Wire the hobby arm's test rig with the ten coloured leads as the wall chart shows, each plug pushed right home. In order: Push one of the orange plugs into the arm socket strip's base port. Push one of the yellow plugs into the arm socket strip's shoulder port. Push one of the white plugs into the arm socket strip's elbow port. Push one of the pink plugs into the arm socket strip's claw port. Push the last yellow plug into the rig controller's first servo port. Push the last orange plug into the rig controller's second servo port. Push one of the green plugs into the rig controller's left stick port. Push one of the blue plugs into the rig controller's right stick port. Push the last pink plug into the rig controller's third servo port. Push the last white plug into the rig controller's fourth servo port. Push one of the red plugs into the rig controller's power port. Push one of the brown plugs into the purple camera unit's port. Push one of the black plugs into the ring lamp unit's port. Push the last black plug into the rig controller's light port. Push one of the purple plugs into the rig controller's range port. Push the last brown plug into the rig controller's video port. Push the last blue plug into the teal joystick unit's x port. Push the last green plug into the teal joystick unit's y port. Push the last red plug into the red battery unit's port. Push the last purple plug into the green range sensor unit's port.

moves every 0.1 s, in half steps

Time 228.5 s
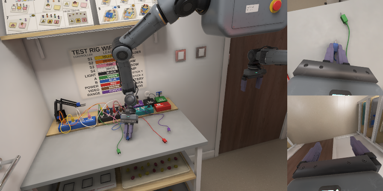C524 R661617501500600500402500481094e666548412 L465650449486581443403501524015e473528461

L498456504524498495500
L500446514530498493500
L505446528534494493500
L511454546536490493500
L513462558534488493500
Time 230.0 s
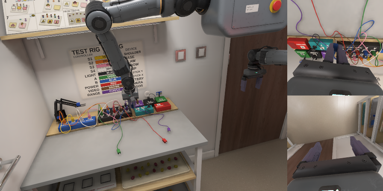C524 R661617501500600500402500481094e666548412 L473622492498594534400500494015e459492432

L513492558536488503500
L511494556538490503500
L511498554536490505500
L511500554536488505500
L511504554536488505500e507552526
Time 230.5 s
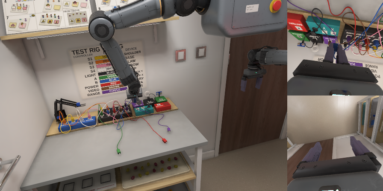C524 R661617501500600500402500481094e666548412 L476621508490577563401501484015e460499434

L509514548534490507500
L509522544530492507500
L509536528520494504500
L504544514512496504500
L502538506
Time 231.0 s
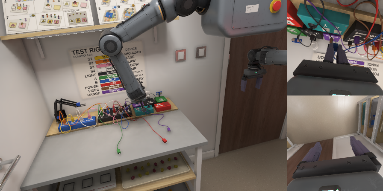C524 R661617501500600500402500481094e666548412 L477630516483562576402500478015e465517441

L500524502
L498512500500500500500
hold
hold
hold
hold
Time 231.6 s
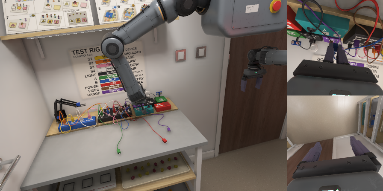C524 R661617501500600500402500481094e666548412 L477632516483562577402500478015e466520442

L502510502
L502520502
L496518496
L488510488
L482502484
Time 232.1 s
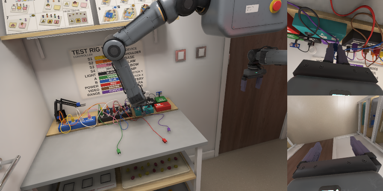C524 R661617501500600500402500481094e666548412 L476635515483562577402500478015e468522443

L484500484
L486500488
L488500490
hold
hold
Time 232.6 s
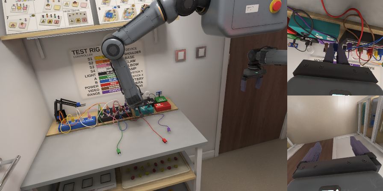C524 R661617501500600500402500481094e666548412 L473635512483562577402500478015e467521441

L506500506
L514500512
L518500516
L518498514
L512498512
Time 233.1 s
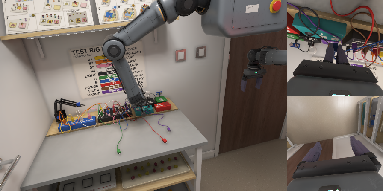C524 R661617501500600500402500481094e666548412 L477635516483562576402500478015e468522442

L508500508
L504500504
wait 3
L500500500
hold
hold
L500502500
L500506500
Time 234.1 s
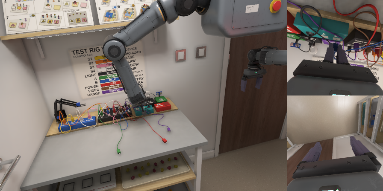C524 R661617501500600500402500481094e666548412 L477635516483562577402500478015e468523443

L500510500
L500510500
L500512500
L500514500
L500514500
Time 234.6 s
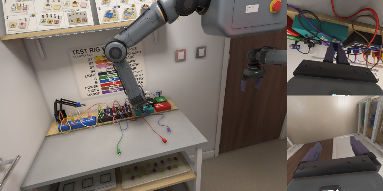C524 R661617501500600500402500481094e666548412 L477638517483562577402500478015e469525443

L500514500
L500516500
L502518500
hold
L502506500
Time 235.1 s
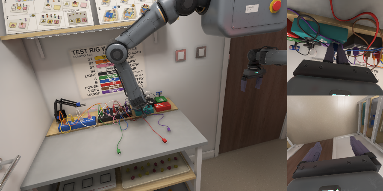C524 R661617501500600500402500481094e666548412 L477639517483561577402500478015e470527444

L502502500
L502500500
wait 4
L502500498
hold
hold
L502500498500500500513
hold
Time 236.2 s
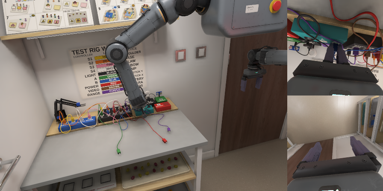C524 R661617501500600500402500481094e666548412 L477639517483562577402500478015e470526444

hold
hold
hold
hold
L500496498
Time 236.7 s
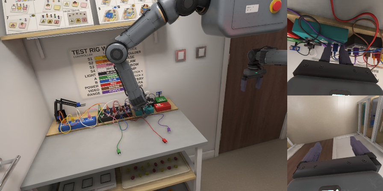C524 R661617501500600500402500481094e666548412 L478639516483562577402500478028e470526444

L502482490
L503466478498500500500
L499450456492500498500
L495444440484498496503
L488456432474498493500
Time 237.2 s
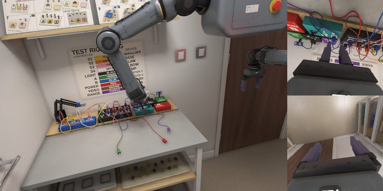C524 R661617501500600500402500481094e665548412 L477628505483569570403500477028e464514438

L484474430466498491504
L480482429464496491500
L480486429464496489500
L478492427462496489500
L478498425462496489500
